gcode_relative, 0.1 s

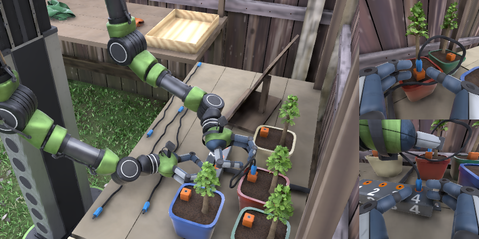R 531 61 59, 93 35 -11, 36 -93 10, 25, tips 0 -22 130, 12 20 130, -12 20 131. L 649 84 134, 94 -32 -11, -33 -94 -9, 26, tips 0 22 130, 12 -21 131, -12 -21 131. Base. Camera 857 -637 831, -41 69 -60, 86 51 0

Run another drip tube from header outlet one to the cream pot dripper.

T1 G91 G1 X-1.8 Y-0.7 Z1.2 A0.0 B0.0 C0.0 S26.1
T2 G91 G1 X-2.0 Y0.6 Z1.6
